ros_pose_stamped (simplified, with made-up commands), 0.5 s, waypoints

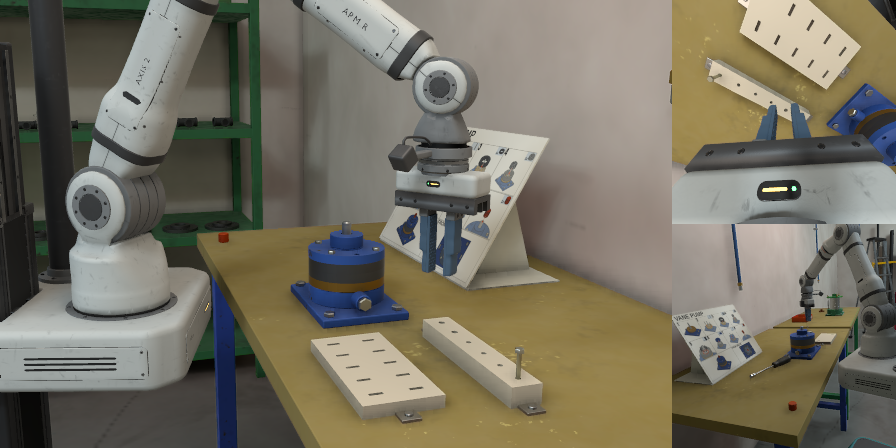R 516 -183 134, 0 1 -100, -79 62 0, 19. Base. Camera 352 -1056 368, 3 98 -20, 100 -3 0
pose: {position: {x: 0.5162, y: -0.1826, z: 0.1342}, orientation: {x: -0.438, y: 0.899, z: 0.003, w: 0.001}}
gripper: {position: 0.0193}
base: {forward: 0.0000, left: 0.0000, turn_left: 0.000}

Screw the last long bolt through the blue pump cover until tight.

pose: {position: {x: 0.5824, y: -0.2812, z: 0.1093}, orientation: {x: -0.592, y: 0.806, z: 0.002, w: 0.000}}
